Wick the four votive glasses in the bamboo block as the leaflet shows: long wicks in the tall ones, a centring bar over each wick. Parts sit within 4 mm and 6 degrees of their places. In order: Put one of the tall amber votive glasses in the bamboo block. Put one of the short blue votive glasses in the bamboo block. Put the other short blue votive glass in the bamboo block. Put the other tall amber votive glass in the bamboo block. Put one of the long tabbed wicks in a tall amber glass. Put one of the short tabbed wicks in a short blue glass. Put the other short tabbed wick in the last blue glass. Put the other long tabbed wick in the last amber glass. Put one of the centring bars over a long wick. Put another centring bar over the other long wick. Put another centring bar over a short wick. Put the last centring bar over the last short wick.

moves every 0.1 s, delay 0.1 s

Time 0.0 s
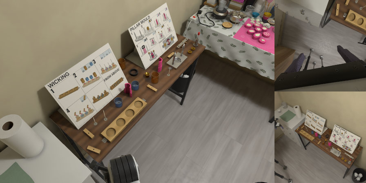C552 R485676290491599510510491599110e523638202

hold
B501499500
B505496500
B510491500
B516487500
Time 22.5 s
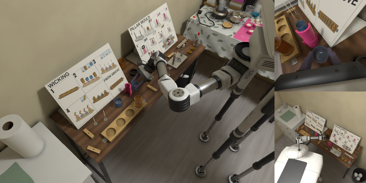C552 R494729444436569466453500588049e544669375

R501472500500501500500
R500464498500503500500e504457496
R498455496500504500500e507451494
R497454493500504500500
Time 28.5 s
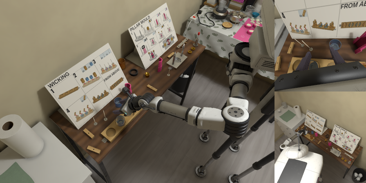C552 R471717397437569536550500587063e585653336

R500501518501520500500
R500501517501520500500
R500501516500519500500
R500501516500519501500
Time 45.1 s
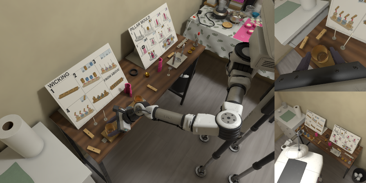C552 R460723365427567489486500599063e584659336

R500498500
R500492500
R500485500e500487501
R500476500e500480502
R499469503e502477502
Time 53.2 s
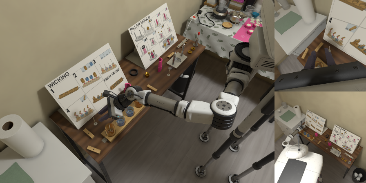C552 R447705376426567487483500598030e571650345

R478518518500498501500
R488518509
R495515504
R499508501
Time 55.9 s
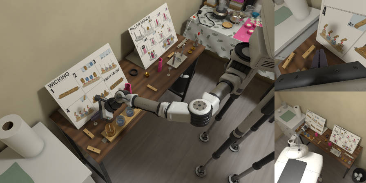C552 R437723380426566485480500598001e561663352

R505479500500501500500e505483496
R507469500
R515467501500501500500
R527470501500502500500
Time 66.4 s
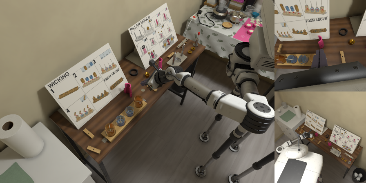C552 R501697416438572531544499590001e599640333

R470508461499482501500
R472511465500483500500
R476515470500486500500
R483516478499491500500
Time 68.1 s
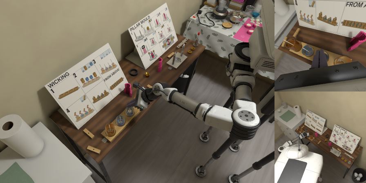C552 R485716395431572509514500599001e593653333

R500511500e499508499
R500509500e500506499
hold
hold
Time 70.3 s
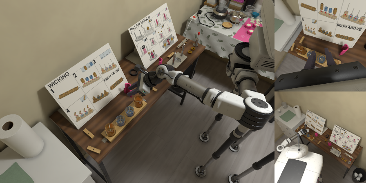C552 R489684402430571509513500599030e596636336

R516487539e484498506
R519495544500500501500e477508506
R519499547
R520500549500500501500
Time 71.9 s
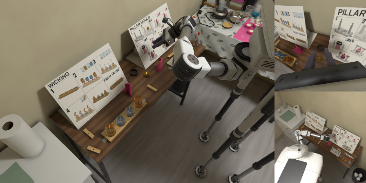C552 R524679484426566509512500599030e543629395

R522499550500500501500
R522499550501500502500
R522500549
R521500549
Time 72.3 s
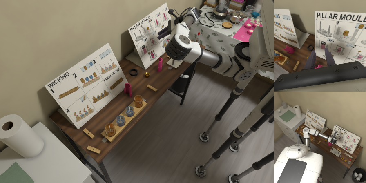C552 R534679505424565509512500599030e541628421

R521499549500500501500
R522499550
R522500550500500501500
R522500549501501502500
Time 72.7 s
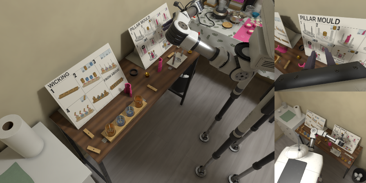C552 R543679527424564509512501599030e546629446

R521499549
R521499549501500501500
R522500549e528503546
R522500550500500501500e532502544
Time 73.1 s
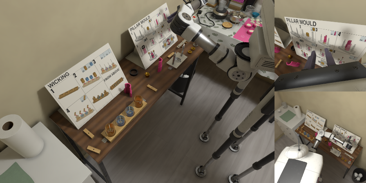C552 R553679548422562509511500599030e556631467

R521499550501501502500
R521499549
R521500549
R520502548500500501500
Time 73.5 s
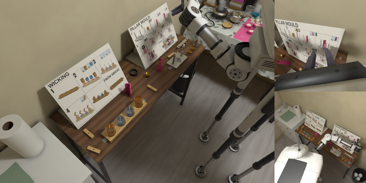C552 R562679570421561509511500599030e572635485

R518509543500500502500
R515518537501501502500
R511530529
R508540521501501501500
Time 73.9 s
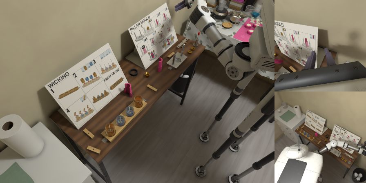C552 R570684587420560508511500599030e589645498

R505544513
R502541508
R500530503
R499518501
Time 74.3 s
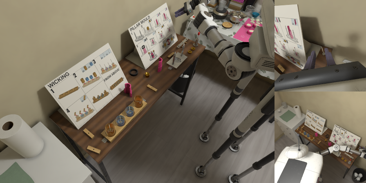C552 R572702593420559509511500599030e593655501

R500508500
R500504500
hold
hold
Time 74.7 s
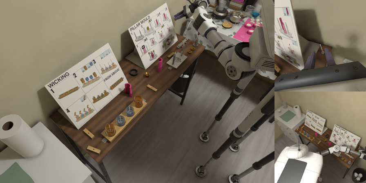C552 R572705593420559509512500599030e593656501

hold
R493506501
R485514502
R479519502
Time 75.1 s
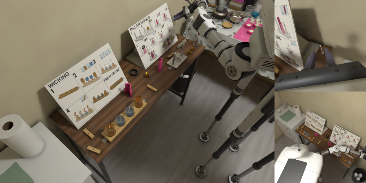C552 R569708593420559509511500599030e592658501

R476519503
R477518503
R480515502
R485511501
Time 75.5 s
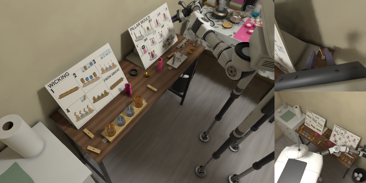C552 R559716594420559509511500599030e591663501

R489507501
R494504501
hold
hold
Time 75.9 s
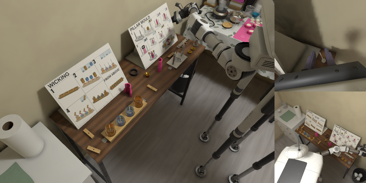C552 R556718595420559509512500599030e591665501

hold
R500500500500500501470
hold
R500500500500500500500
hold
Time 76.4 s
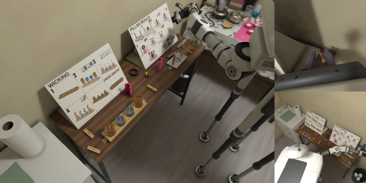C552 R556718595419559509512500599019e591665501

hold
hold
R504497500
R511492499
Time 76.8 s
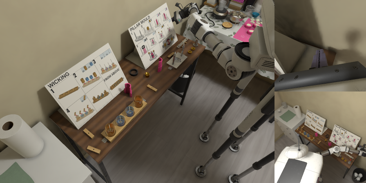C552 R556718595420559509512500599001e591665501

R520486498
R527481497
R527480497
R522483497
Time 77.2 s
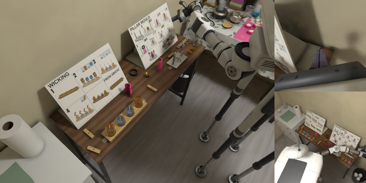C552 R566711594420559510512500599001e592659501

R513483498
R505479499
R500470499
R499459498
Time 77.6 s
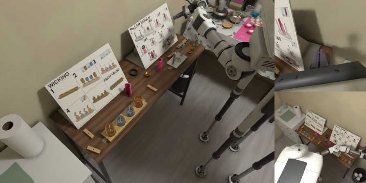C552 R570702593420559510512500599001e592654501

R499451496500499500500
R498447493
R496448490500499500500
R494449486
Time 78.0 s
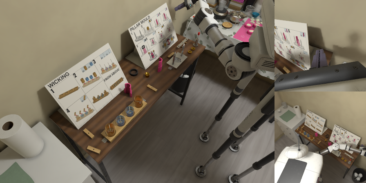C552 R570681591419559509511500599001e591642498

R492455481500499500500
R491465476
R488477470499499500500
R486488465
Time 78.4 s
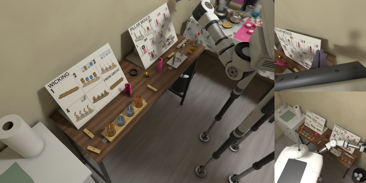C552 R566663582419559508510500599001e582631490

R483496460500499500500
R481500454
R480501450500498499500
R480502449
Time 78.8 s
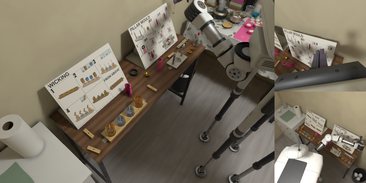C552 R559661563419558508509500600001e566625474

R480501449
R479501449499499500500
R479501449499498500500
R480502449
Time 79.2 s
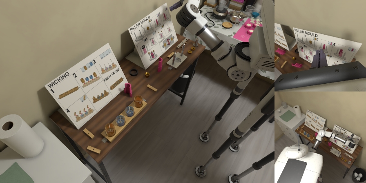C552 R550661541419558507508500600001e554620454

R480501449
R479501449e481503450
R479501449499498499500e480512451
R479501449e485510449
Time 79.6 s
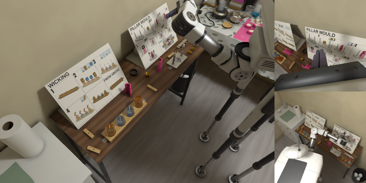C552 R541661519419559506507500600001e546620432

R479501449e491505445
R479501449500499500500
R479501449500498500500
R480501449
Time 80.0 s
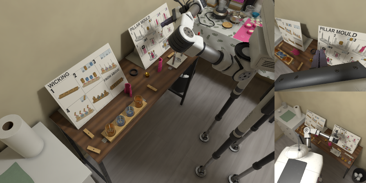C552 R532661497419559504506500600001e544622408

R480500449
R480500449500499500500
R479500449
R479500449500499500500
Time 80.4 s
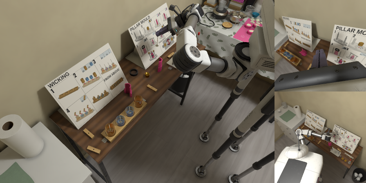C552 R523661475419559503504500600001e549627382

R480500449
R480500449500499500500
R480500449
R480501449500498500500e535517455
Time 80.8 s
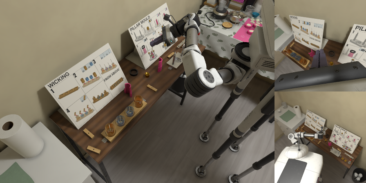C552 R514661452419559503503500600001e561636358

R480500449e538515459
R480500449e538518464
R480502451
R482506455500499500500
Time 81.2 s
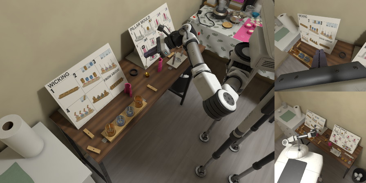C552 R505662430419559501502500600001e577644342

R485514462
R488525468
R490536475499499500500
R493546482
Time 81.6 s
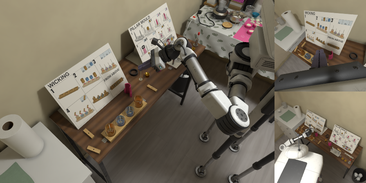C552 R499670415419559501501500600001e587655335

R496549488500499500500
R498546493
R499536496e505519499
R500524499e503511499
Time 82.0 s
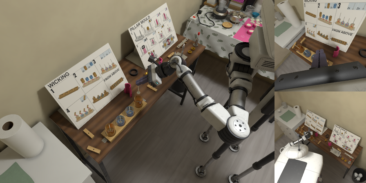C552 R497689410419559500500500600001e591667333

R501514500e502506499
hold
hold
R500500500
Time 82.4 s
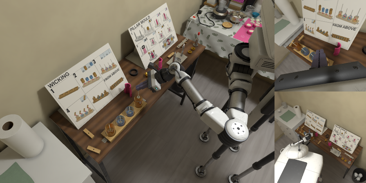C552 R497694410419559500500500600001e591669333

hold
hold
hold
R500508500
R500518499
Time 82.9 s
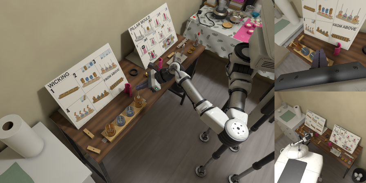C552 R497695410419559500500500600001e591670333

R500528499
R500534499
R500530500
R500523500e503512501
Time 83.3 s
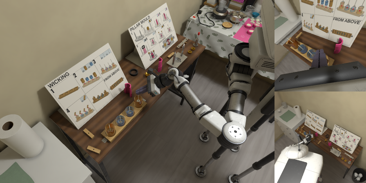C552 R497707410419559500500500600001e593678333

R500516500e502507501
R500511500e501505501
R500506500
hold
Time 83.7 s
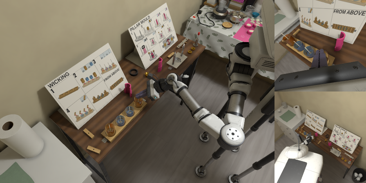C552 R497713410419559500500500600001e593681333

hold
R500501500500500500540
R500501500500500500540
R500501500500500499540
R500500500499500499540
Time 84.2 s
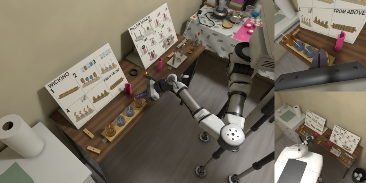C552 R497714410419559500500500600018e593681333

R500500500499500500540
R500500500500500500540
R500500500501500500540
hold
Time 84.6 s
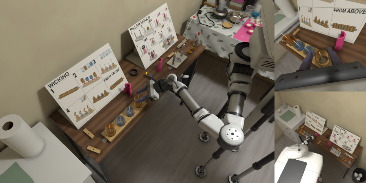C552 R497714410419559500500500600065e593681333

hold
hold
R500495500
R500487500
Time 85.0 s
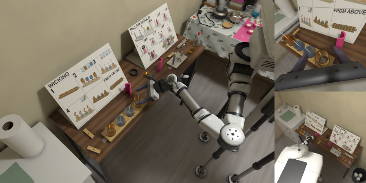C552 R497713410419559500500500600083e593680333

R501480502
R502478504500499500500
R505480508500496500500
R510485515500492499500e473490511
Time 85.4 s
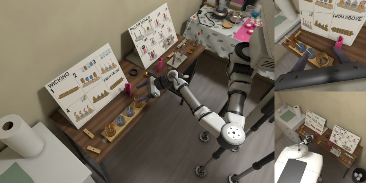C552 R498705411419559499498500600083e590676334

R514491522500487497500e458491519
R517495527500483497500e446490529
R520498530500482497500e442480537
R522499530500482497500e444470542
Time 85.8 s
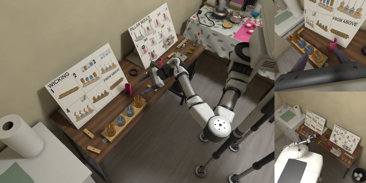C552 R505702421423562483478500598083e569670345

R522501529501481497500
R521504529501481497500
R520510529501481497500e459461554
R519517527501482497500e467445556
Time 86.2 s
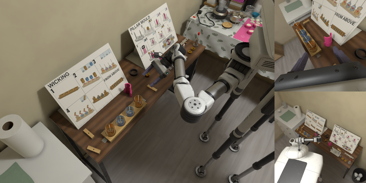C552 R514703433434566465453500588083e549660366

R518521522502481497500e476463551
R515529517503481497500e481491543
R510532512503483498500e486499534
R508532507502485498500e490497527
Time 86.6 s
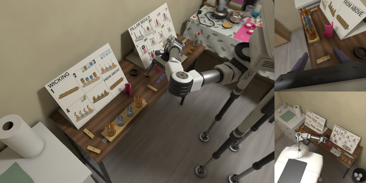C552 R521714442448569450430500572083e540651386

R505526503502488498500e494496520
R502519501e497497512
R501512501501498499500e499495507
R500505501e500493505
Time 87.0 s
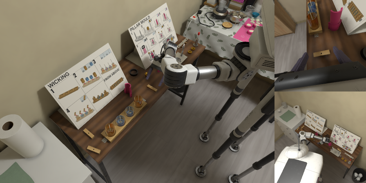C552 R523724443457571444421500561083e538649392

Re501491503
R500500500
R500500500500500500500
hold
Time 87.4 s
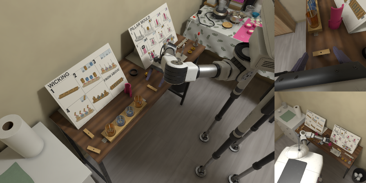C552 R523725443457571444421500561083e538647393

hold
hold
R499507497e500495502
R497514494e500492504
R496517494e500495503
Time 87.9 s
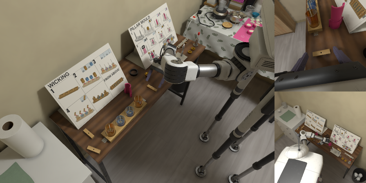C552 R522728442457571444421500561083e538645394

R497516495e499505500
R497513496e499507498
R497510497
hold
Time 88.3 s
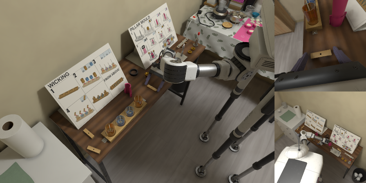C552 R521734440457571444421500561083e538647394

R500501500
hold
hold
R500500500500501500460
R500500500500501500460
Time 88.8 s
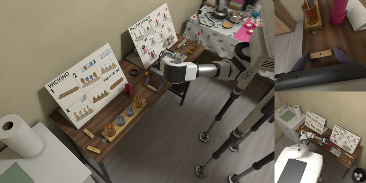C552 R521734440457571444421500561083e538648394

R500500500500500500460
hold
R500500500500500500460
R500500500500500500490
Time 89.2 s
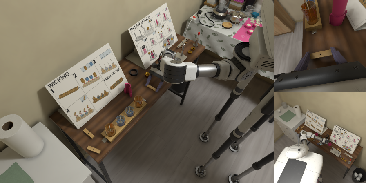C552 R521734440457571444421500562069e538648394

R500496501500500500490
R502490502500500500490
R502482502
R501475500
R498467497
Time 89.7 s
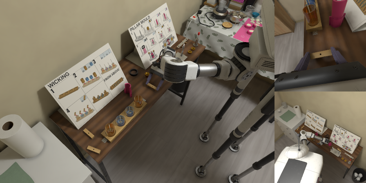C552 R521728441457571445421500562069e539643393

R495458494
R492456489500501500500
R488460482
R483469476
